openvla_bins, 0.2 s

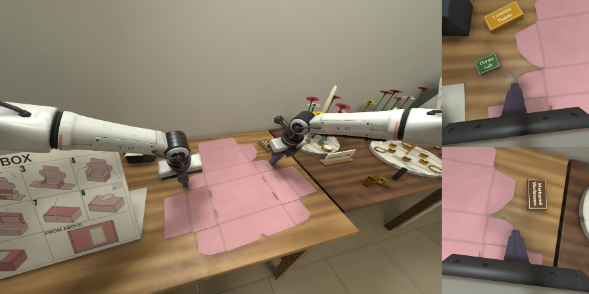R 239 69 679, -8 56 82, 95 -20 23, 0. L -141 143 585, -11 57 82, 95 -18 25, 0. Camera 489, 0 -79 -62

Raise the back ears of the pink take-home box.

128 126 126 128 128 128 0 128 128 128 128 128 128 1
